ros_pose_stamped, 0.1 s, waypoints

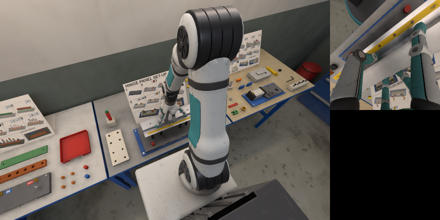R 425 -53 166, 0 0 -100, 100 0 0, 49, tips 0 -32 146, 98 -35 141, 18 27 147, -18 28 146, -93 -34 142. Base. Head -23 55. Camera 4 159 918, 52 -23 -82, -40 -92 0
pose: {position: {x: 0.4248, y: -0.0534, z: 0.1660}, orientation: {x: 0.706, y: 0.708, z: 0.002, w: 0.001}}
gripper: {position: 0.0493}
thumb: {thumb_x: 0.0000, thumb_y: -0.0323, thumb_z: 0.1460}
index: {index_x: 0.0976, index_y: -0.0352, index_z: 0.1407}
middle: {middle_x: 0.0181, middle_y: 0.0275, middle_z: 0.1465}
ring: {ring_x: -0.0178, ring_y: 0.0275, ring_z: 0.1464}
little: {little_x: -0.0932, little_y: -0.0341, little_z: 0.1424}
base: {forward: 0.0000, left: 0.0000, turn_left: 0.000}
head: {pan: -0.409, tilt: 0.968}

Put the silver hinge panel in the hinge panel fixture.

pose: {position: {x: 0.4257, y: -0.0543, z: 0.1679}, orientation: {x: 0.706, y: 0.708, z: 0.000, w: -0.001}}
gripper: {position: 0.0348}
thumb: {thumb_x: 0.0000, thumb_y: -0.0094, thumb_z: 0.1350}
index: {index_x: 0.1003, index_y: -0.0325, index_z: 0.1391}
middle: {middle_x: 0.0180, middle_y: 0.0066, middle_z: 0.1385}
ring: {ring_x: -0.0196, ring_y: 0.0066, ring_z: 0.1385}
little: {little_x: -0.0893, little_y: -0.0290, little_z: 0.1452}
base: {forward: -0.0284, left: 0.0000, turn_left: 0.000}
head: {pan: -0.406, tilt: 0.963}
